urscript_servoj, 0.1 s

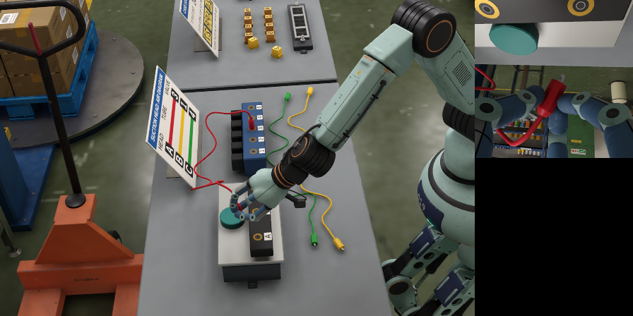R joints -18 20 104 -68 31 29, 597 79 181, 62 -27 -74, 63 73 26, 10, tips 0 -18 149, 7 8 147, -5 8 146. Torso joints 271. Base. Camera 751 1121 1266, -11 -74 -66, -97 21 -7
servoj([-0.3176, 0.3523, 1.8174, -1.1910, 0.5468, 0.5106])
rq_move(237)
set_thumb([0.000, -0.018, 0.149])
set_index([0.007, 0.008, 0.147])
set_middle([-0.005, 0.008, 0.146])
set_torso([0.271])
set_base([0.000, 0.000, 0.0000])

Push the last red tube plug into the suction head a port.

servoj([-0.3515, 0.3416, 1.8905, -1.4318, 0.5634, 0.6265])
rq_move(255)
set_thumb([0.000, 0.004, 0.138])
set_index([0.001, -0.001, 0.142])
set_middle([0.001, -0.008, 0.138])
set_base([0.000, 0.000, -0.0001])
